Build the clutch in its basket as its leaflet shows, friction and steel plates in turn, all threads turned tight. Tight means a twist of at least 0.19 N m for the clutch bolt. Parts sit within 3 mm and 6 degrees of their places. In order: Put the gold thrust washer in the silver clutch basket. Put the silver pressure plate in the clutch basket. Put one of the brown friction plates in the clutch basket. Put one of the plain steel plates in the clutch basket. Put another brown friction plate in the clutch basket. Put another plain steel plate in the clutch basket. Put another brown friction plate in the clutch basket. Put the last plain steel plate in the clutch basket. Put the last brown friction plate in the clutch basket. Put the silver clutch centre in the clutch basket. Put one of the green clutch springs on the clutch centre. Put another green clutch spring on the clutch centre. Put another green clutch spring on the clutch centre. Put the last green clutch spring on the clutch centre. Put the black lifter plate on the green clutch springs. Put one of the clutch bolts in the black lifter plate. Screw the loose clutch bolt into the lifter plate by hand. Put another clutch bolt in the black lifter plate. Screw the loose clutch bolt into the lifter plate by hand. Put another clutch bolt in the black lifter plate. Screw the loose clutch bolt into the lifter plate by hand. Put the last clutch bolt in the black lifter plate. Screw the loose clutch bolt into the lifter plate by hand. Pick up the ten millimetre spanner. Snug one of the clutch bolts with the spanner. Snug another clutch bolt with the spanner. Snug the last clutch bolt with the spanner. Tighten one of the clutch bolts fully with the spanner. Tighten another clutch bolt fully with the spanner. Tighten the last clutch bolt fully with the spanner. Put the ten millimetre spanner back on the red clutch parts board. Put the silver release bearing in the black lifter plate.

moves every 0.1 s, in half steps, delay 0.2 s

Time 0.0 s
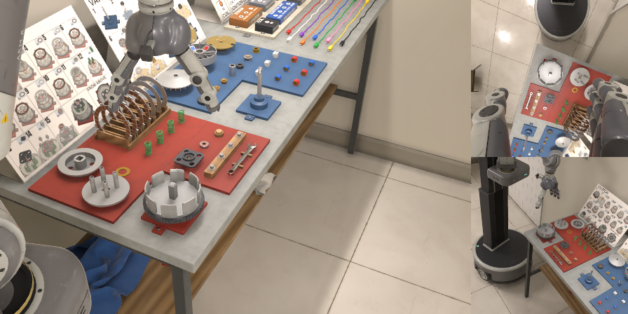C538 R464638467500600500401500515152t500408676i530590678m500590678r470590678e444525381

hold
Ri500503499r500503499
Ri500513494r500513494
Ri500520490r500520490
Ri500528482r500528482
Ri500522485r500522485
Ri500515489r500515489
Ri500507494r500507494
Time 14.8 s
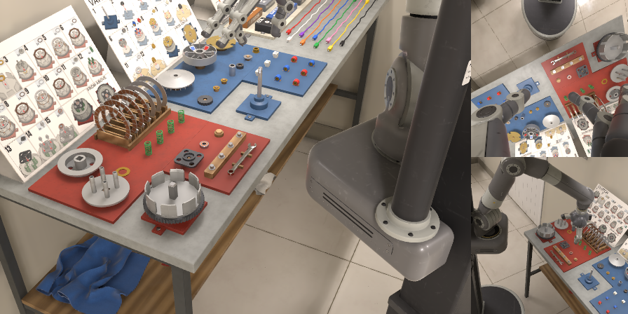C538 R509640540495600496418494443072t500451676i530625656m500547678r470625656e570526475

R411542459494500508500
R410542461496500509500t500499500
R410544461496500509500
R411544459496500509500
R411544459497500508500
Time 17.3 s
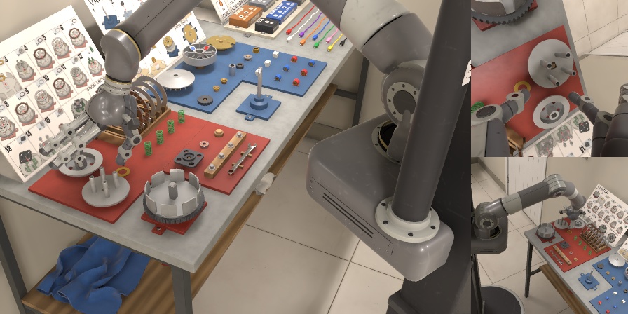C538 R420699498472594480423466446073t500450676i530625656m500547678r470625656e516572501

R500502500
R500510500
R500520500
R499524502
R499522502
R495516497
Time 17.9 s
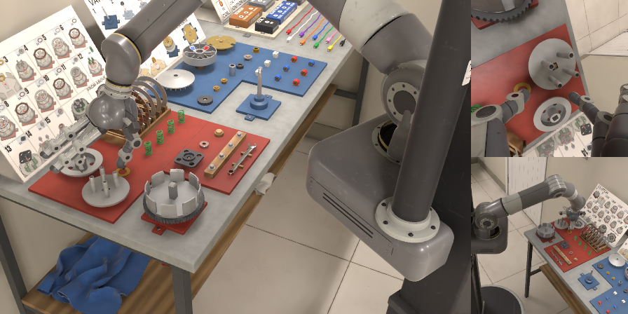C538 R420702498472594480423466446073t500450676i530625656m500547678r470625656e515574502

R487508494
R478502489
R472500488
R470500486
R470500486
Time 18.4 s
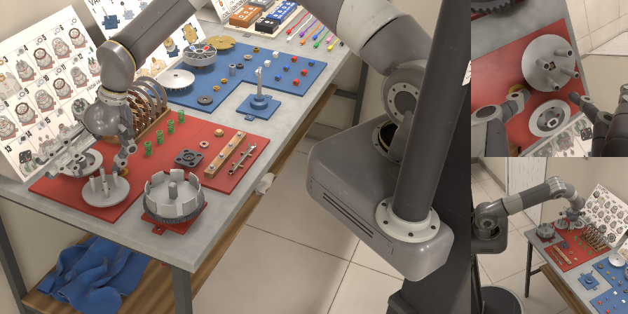C538 R417705497473594480423466446073t500450676i530625656m500547678r470625656e512577501

R470500486
R469500485
R470500486
R470500486
R474500489
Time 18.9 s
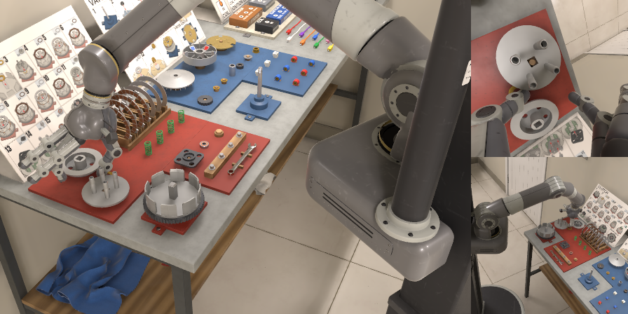C538 R408705493473594480423466446073t500450676i530625656m500547678r470625656e507581497

R478500489
R489500495
hold
R499500502t500501500
hold
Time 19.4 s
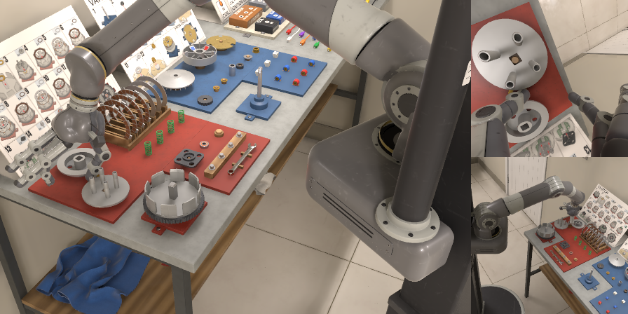C538 R403705490473594480423466446074t500450676i530625656m500547678r470625656e503584494

hold
hold
hold
R499488502
R499474502t500502500
R500456503
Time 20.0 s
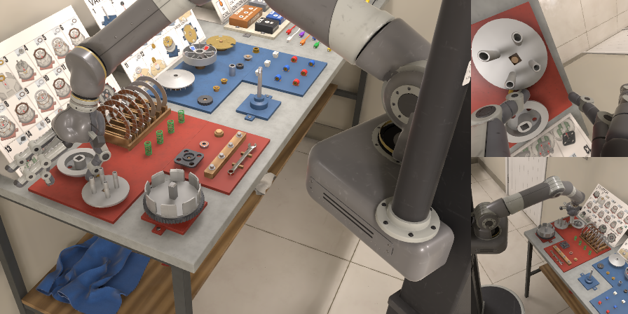C538 R403704490473594480423466446073t500450676i530625656m500547678r470625656e503584494

R505448503501500498500t500504497m500498497
R508462503503498495500t500505500i500498502m500491499r500498502
R509486504506498492500t500512499i500493506m500480496r500493506
R510504507507498490500t500502499i500499500m500496499r500499500
R511510508508498489500t500509498i500496503m500487497r500496503
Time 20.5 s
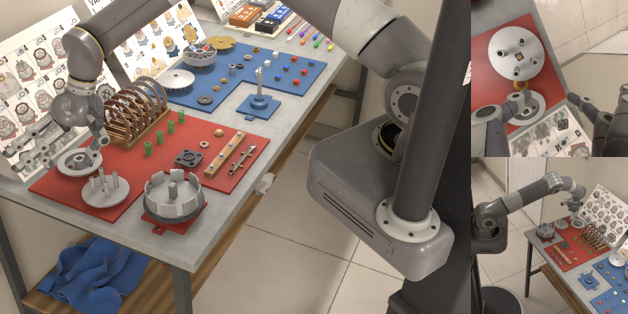C538 R404694491474595482423469445064t500454675i530624657m500542676r470624657e505577493

R514512508508498489500t500496495i500504497m500508496r500504497
R514514508507498490500t500498493m500505493
R513516509507498490500t500497493m500507493
R513514509510498490500t500501493m500501493
R511514508510498490500t500502494m500497493
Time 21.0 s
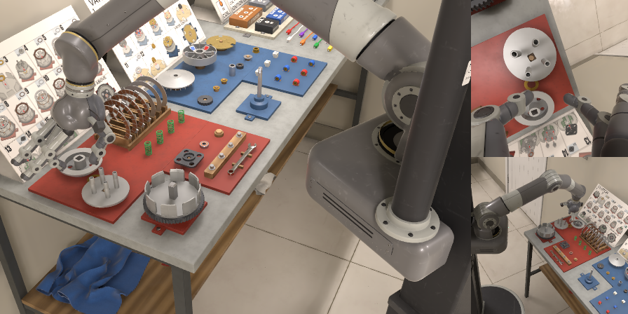C538 R408697494484598488421480442056t500458670i530625657m500537670r470625657e502577488

R513514509507498490500t500504493m500496494
R514514508507498490500t500502496m500496496
R513514509508498489500t500505496m500496498
R510514507507498490500t500501497m500496499
R511518508507498490500t500502499
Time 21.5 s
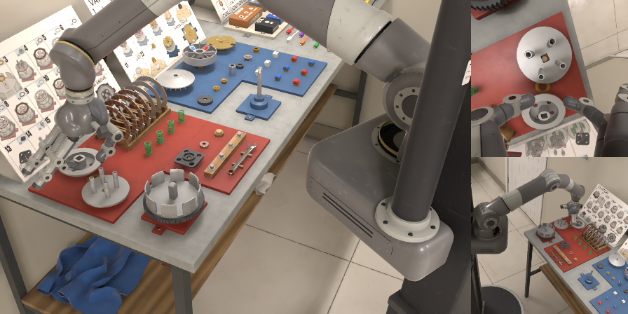C538 R412702496494600496421492439047t500463660i530624657m500533661r470624657e498579484

R508522506505498493500t500502500
R504522501t500503501
R502512501m500499500
R502504501t500502500
hold
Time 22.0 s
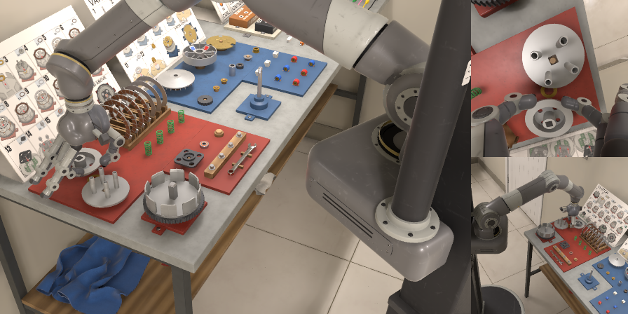C538 R413707498500600500422499438040t500466658i530624657m500530660r470624657e495583482

R501500498501500498500t500501500
hold
hold
R500506500
R500516500
R500524500
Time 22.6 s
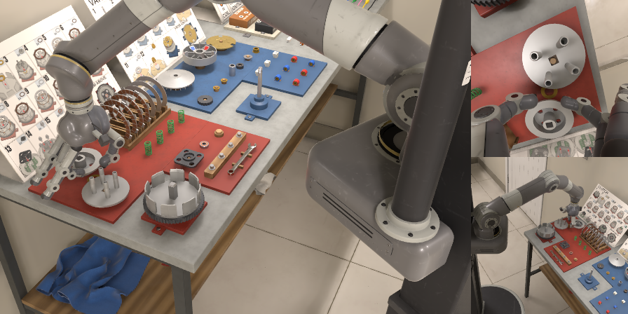C538 R414707498500600500422500438038t500468658i530624657m500529660r470624657e494583482

R500526500
R501522498
R501516498t500504500m500496500
R500508500t500505500m500495500
Rt500505500m500495500
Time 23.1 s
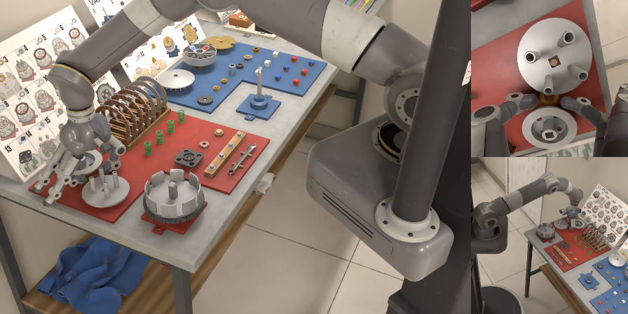C538 R414713498500600500422500438038t500468658i530624657m500529660r470624657e493587482

Rt500504500m500495500
Rm500495500
Rt500499500m500499500
Rt500500499m500497499
R500500500t500502498i500496503m500493497r500496503
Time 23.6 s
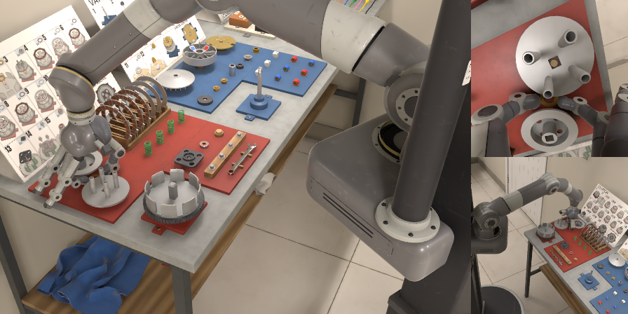C538 R414714498500600500422500438028t500472658i530624657m500524660r470624657e493588482

R500488500t500505498i500492507m500491496r500492507
R500470500i500490508r500490508
R500442500t500507497i500492506m500490496r500492506
R503422500i500493505r500493505
R511414495500502500500i500494504r500494504
R521418488i500494504r500494504
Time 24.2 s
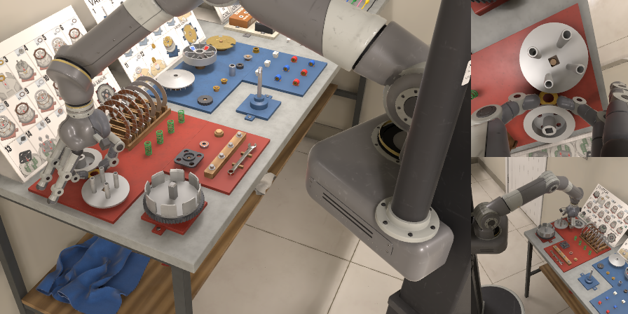C538 R414707498500600500422500437027t500472658i530613666m500523660r470613666e494583481

R538438481
R556458473i500496502r500496502e542436500
R573480463e546436498
R585494457i500497501r500497501
R594502451i500496502r500496502
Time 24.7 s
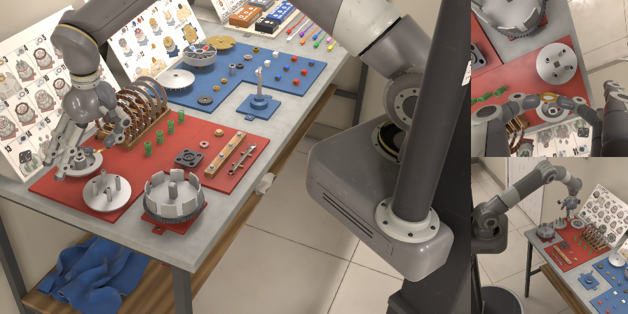C538 R422688493499600501421500438027t500472658i530606672m500523660r470606672e504565480

R595504452i500495503r500495503
R595506452i500495503r500494503
R594506451
R586506455
R573508463
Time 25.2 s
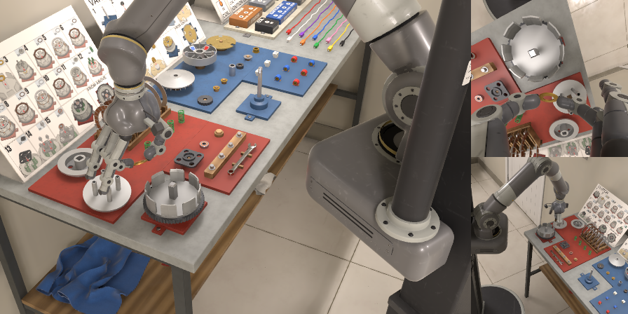C538 R447689481499600501421500438027t500472658i530599675m500523660r470599675e516548476

R545514478r500498500
R517520490
R502514497
R500504500
hold
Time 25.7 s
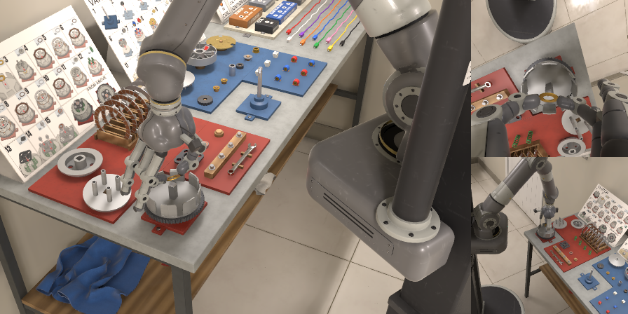C538 R464692473499600501421500438027t500472658i530598676m500523660r470595676e521542472

hold
R498502499
R500502497
hold
R503500500
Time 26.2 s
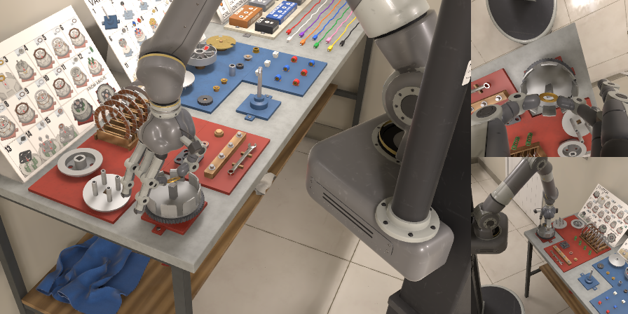C538 R463693473500600500421500438027t500472658i530598676m500523660r470594676e520543472

R502506501
R500510500
R500514500
R501518498
R500518500
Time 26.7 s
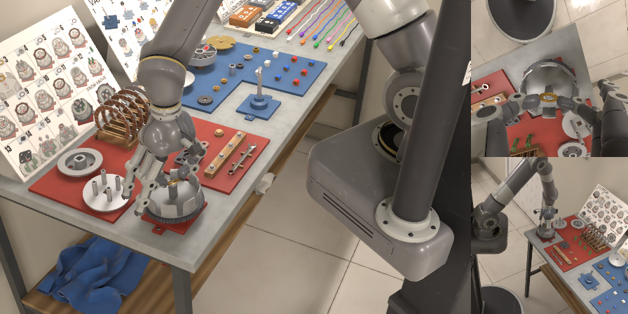C538 R464694472500600500421500438027t500472658i530598676m500523660r470594676e520543472

R500514500t500505498m500492497
Rt500502499m500497499
Rt500499500m500501500
Rt500497500m500502500
Rt500496500m500504500
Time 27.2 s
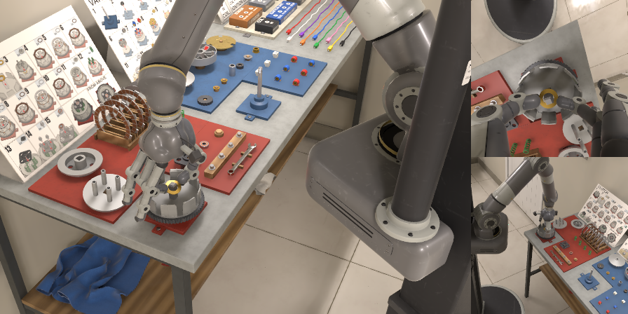C538 R464698472500600500421500438027t500472658i530598676m500522660r470594676e517545473

Rt500496500i500509495m500507500r500510495
Ri500515491r500520489
Rt500499500i500519487r500518490
Ri500517487m500501500r500515490
Ri500513490r500512491
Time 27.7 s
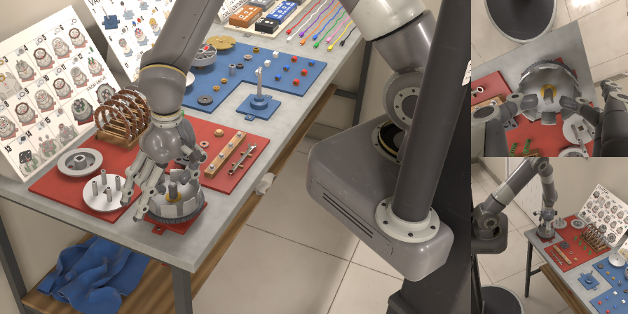C538 R464698472500600500421500438036t500468658i530605672m500528660r470603672e517545473

Rr500510492
Ri500504497
Ri500501499r500504497
hold
hold
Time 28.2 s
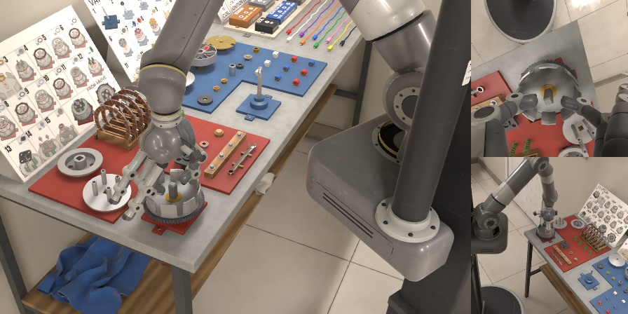C538 R464698472500600500421500438038t500468658i530624658m500530660r470622659e517545473

R500488500i500502498
R499474502t500499500m500501500
R489466505500504500500
R474468509500506500500t500496500m500504500
R459482513500510500500
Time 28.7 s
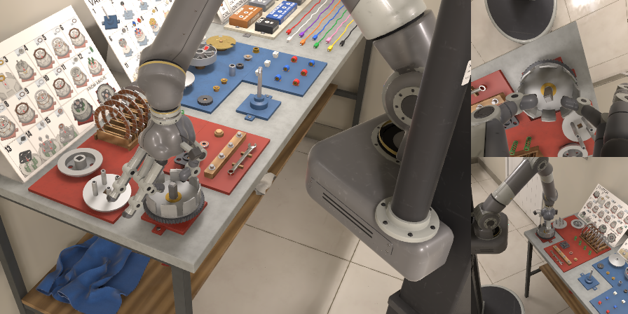C538 R463695472500600500421500438038t500468658i530623659m500530660r470625657e519544472

R450496516500512500500m500503500
R447502516500514500500t500496503m500504503
R446500518500514500500m500505505
R447500516500512500500t500495506m500505506
R445502515500512500500m500504505
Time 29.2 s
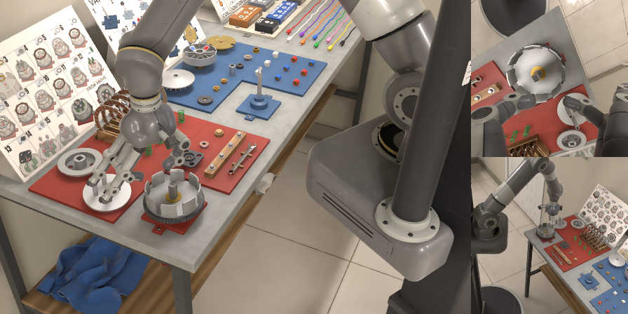C538 R452691476500600500416500446046t500464658i530623659m500534661r470625657e516546473

R446502518499512502500t500496507m500504506
R446502518500512503500t500498504m500502504
R448500517502514501500t500496507m500504506
R447500516500514500500t500497503m500501503
R447502516499512502500t500495507m500504507
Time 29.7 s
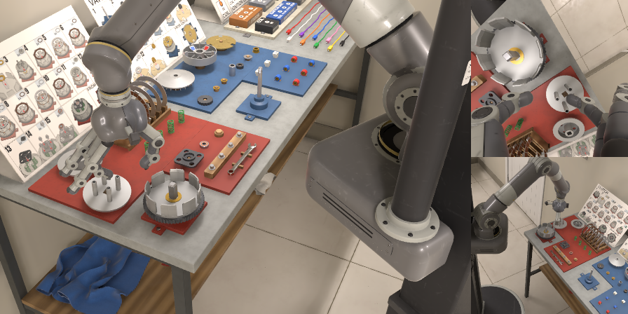C538 R437691480500600500410500457061t500457667i530623659m500542670r470625657e509554474

R452508515500510503500
R470514511502508501500t500498504
R487516505
R496510502
R500504500
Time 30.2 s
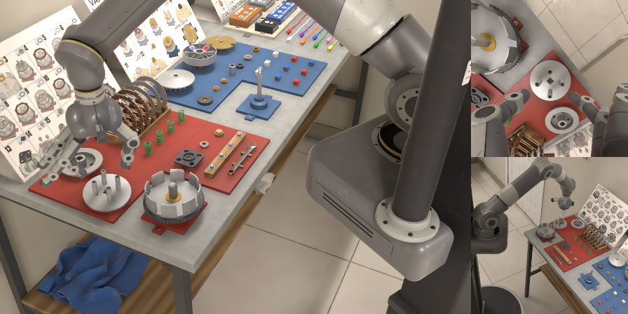C538 R424693484500600500405500468072t500451675i530623659m500547678r470625657e501563474

hold
hold
R502502497503498502500
R506504492507498505500
R509506484513496506500
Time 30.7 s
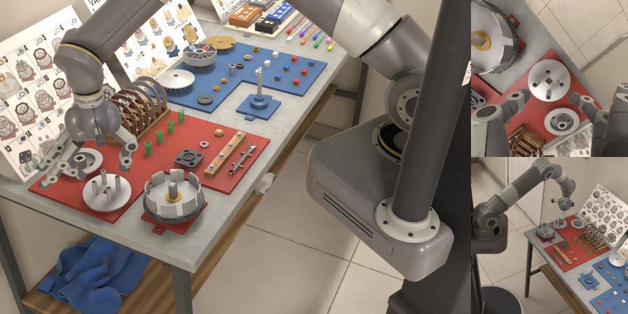C538 R423694484500600500405500468072t500451676i530623659m500547678r470625657e501564474

R509510480519492508500
R509514480520492509500
R509514484516494509500
R506516492509496504500
R500516500t500504494i500502498m500496494
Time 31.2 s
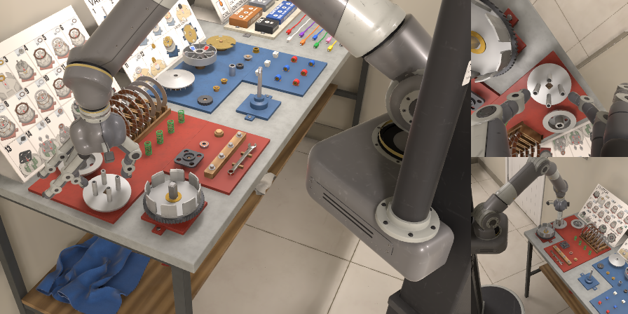C538 R425697480493599513407498463072t500451676i530623659m500547678r470625657e500559465

R499510502502500501500t500505493m500495493
Rt500505493m500496493
Rt500504492m500496492
Rt500504493m500496493
R499500502t500504497m500496500
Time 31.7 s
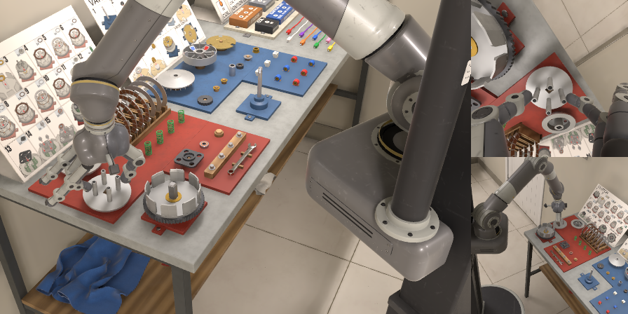C538 R426700480490598517408497461062t500456670i530622660m500541672r470625657e499559462

Rt500507502i500499500m500488501r500497503
Rt500513502i500496503m500478498r500493506
Rt500514500i500493506m500474494r500492507
Rt500516496i500494504m500475491r500492506
R502502504t500517494i500495503m500477491r500492506
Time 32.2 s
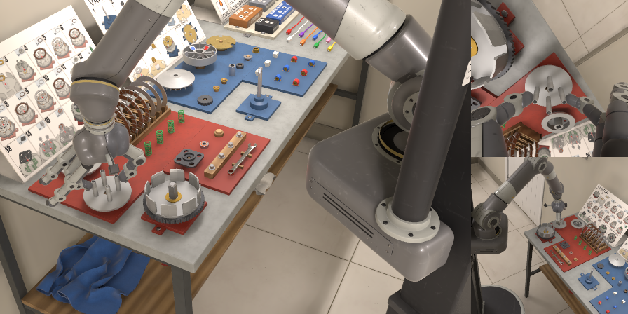C538 R426700479490598517408497461057t500459668i530617663m500539670r470622659e499559462

Rt500517493i500496503r500492506
Ri500492505r500492505
Rr500492505
Ri500497502r500496503
R500494500t500515495i500497501r500494503
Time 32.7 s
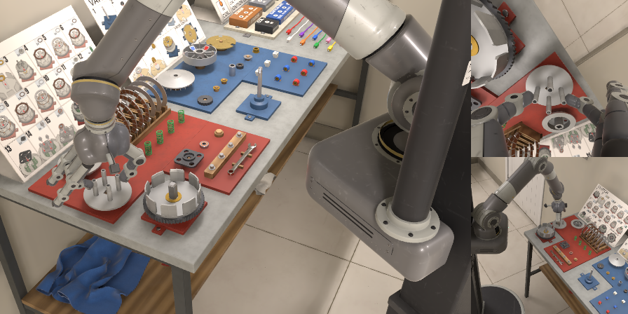C538 R426700480490598517408497461055t500459668i530609670m500538669r470610669e499559462

R500482500i500497501m500476492r500496502
R501458498i500498501r500499500
R503430500i500496502r500497501
R514422498498502499500
R533432494495502497500r500495502
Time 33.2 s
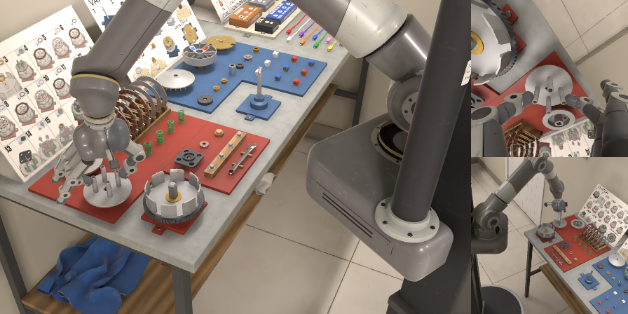C538 R426696480490598517408497461056t500459667i530602673m500539669r470602673e501556462

R556452491491504496500i500497501r500495502
R579474485489504495500
R596490482487504494500i500497501r500497501
R603496480486506492500
R599500482487506491500
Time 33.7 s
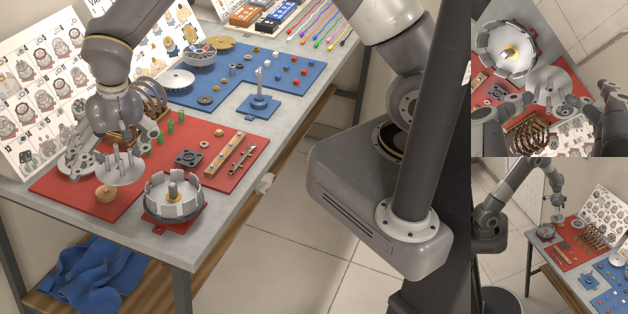C538 R438680478492599512407497464056t500459667i530597675m500539669r470596675e514543463

R589504485487504491500
R565508488489504495500
R535516493
R511516498
R501510498498500496500
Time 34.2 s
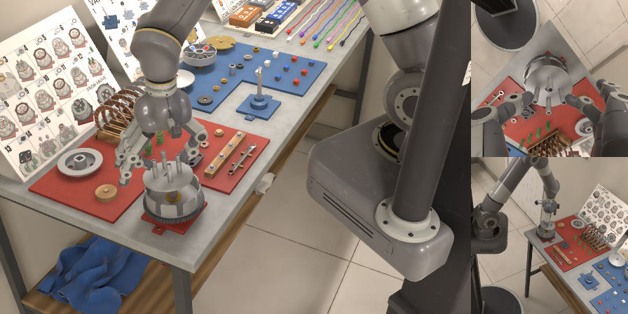C538 R463681473498600501405499468056t500459667i530595676m500539669r470595676e527536466

hold
hold
R501498498502500501500
R503500495508500506500
R503500492516500509500
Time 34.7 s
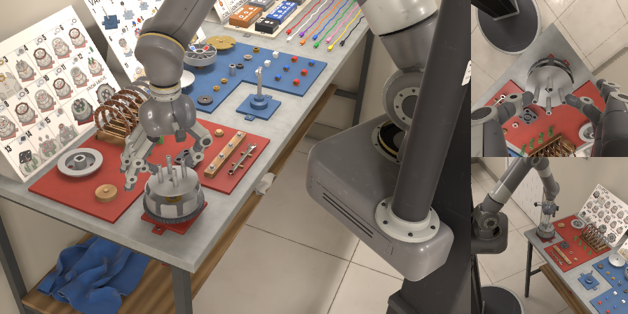C538 R464683473500600500405500468056t500459667i530595676m500539669r470595676e525537467

R502498494513500506500
R501500496505500503500
R502504501
R502508501
R500510500
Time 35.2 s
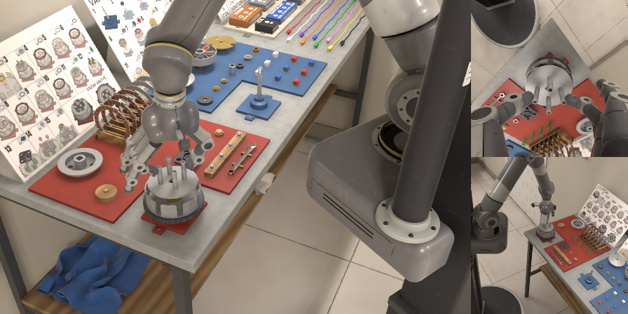C538 R464684472494600508405497468056t500459667i530595676m500539669r470595676e526535460

R500510500
R502510501
R503510500
R501510498
R500510500
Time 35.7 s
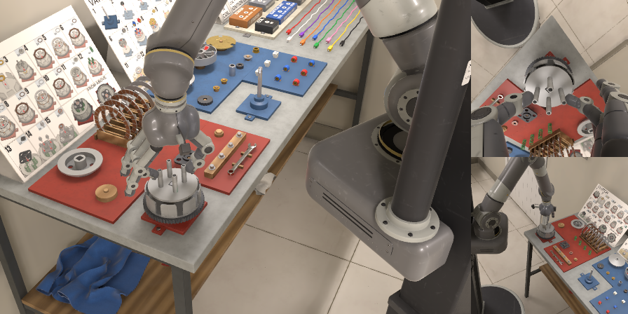C538 R464686472494600508405497468056t500459667i530595676m500539669r470595676e524536461

R502508501
R502508501
R501508498
R500510500
R502510501
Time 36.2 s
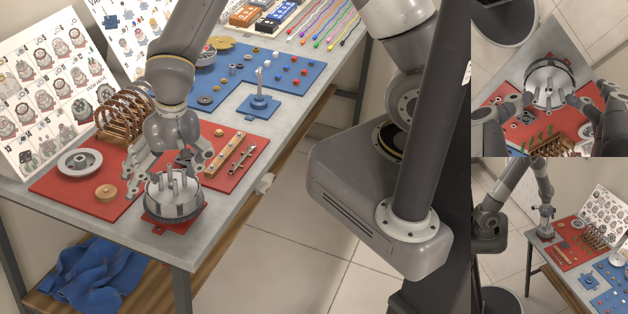C538 R464689472494600508405497468055t500459667i530595676m500539668r470595676e522537461

R502510501
R500508500
R500508500
R501510498
R501510498t500511497m500482495
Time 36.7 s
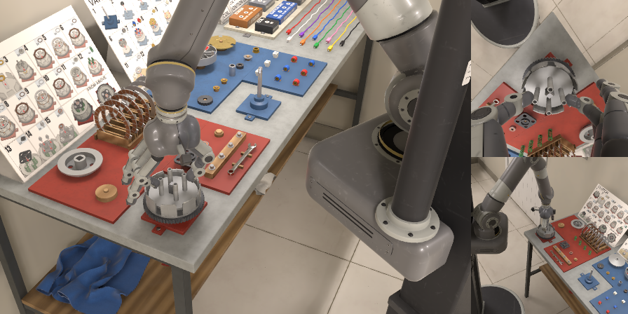C538 R464692472494600508405497468055t500459667i530595676m500539669r470595676e519539461

R502506501t500504499m500493499
Rt500499501m500500501
Rt500498504m500502504
R501500498t500497506m500502506
Rm500501505
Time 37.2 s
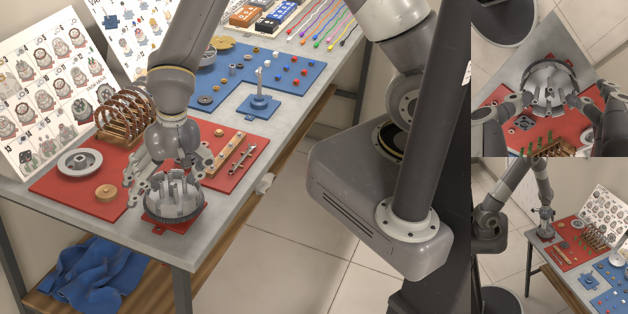C538 R464694472494600508405497468058t500459668i530595676m500540669r470595676e518540462

hold
Rt500499501i500514492m500501501r500514493
Rt500499500i500520489r500517491
Ri500520488m500502500r500521488
Rt500499499i500516489r500518488
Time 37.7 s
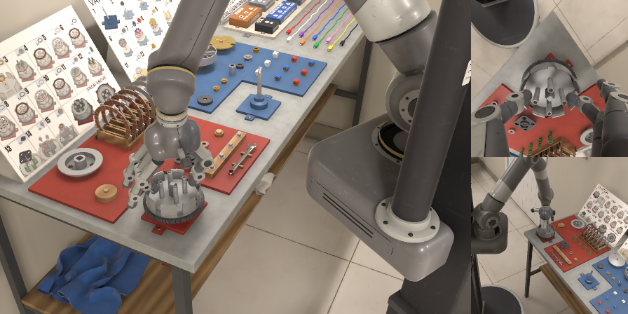C538 R464694472494600508405497468064t500454674i530598675m500543675r470597675e518540461

Ri500510492r500512490
Ri500507494r500507494
R500498500r500505496
R500488500i500503497
R500474503t500499502m500501502
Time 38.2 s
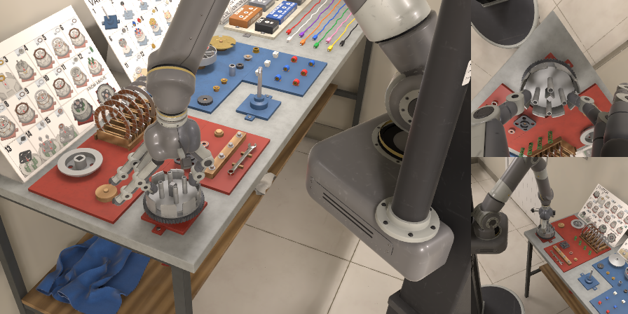C538 R464694472494600508405497468067t500454673i530622659m500544675r470620661e518540461

R499458512498502503500i500504496
R495448524495504504500t500497503m500503503
R491456540493506507500i500504496
R487470552490510510500t500496501i500503497m500504501
R484482560487512511500t500497500
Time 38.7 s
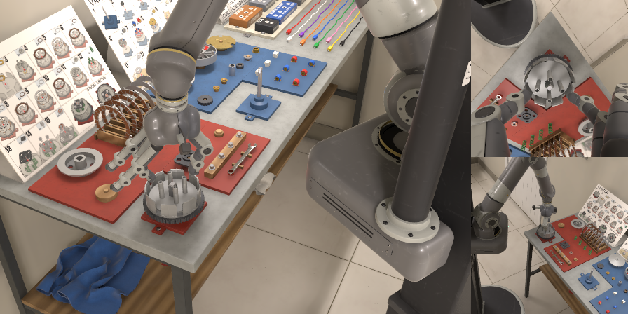C538 R464686474493600506405495469070t500452675i530622660m500546677r470623659e525536463

R483490566485512511500t500496500m500504500
R484496567485512511500t500496500m500504500
R485496570486512512500t500496500i500503497
R484496567486512512500t500495500m500505500
R484496567484514513500
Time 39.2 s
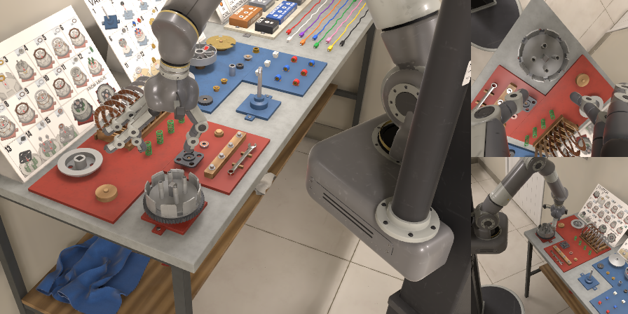C538 R459681491483598496403483481080t500447676i530621661m500551678r470623659e533537478

R483496569484514513500t500494500i500503497m500505500
R485496570485512511500t500496500
R484496567485512511500t500494500i500503497m500505500
R483496566485512511500t500496500i500503497
R483496569483512510500t500494500i500503497m500506500
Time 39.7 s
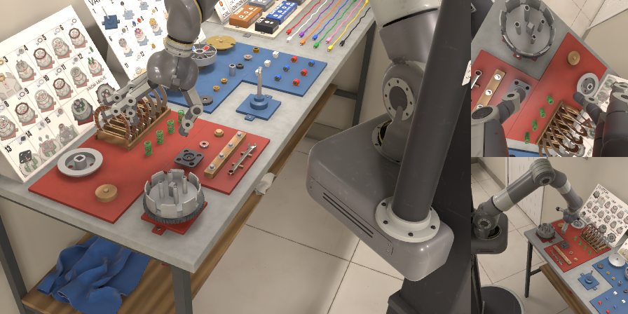C538 R454679510472595485404471496092t500441676i530619662m500557678r470623659e541545496

R484496567482512512500t500497500i500503497m500503500
R484496567483512510500t500494500m500506500
R484496567483512510500t500497500i500505496m500503500
R483496569483512510500t500494500i500506495m500506500
R483496569481510509500t500497500m500503500
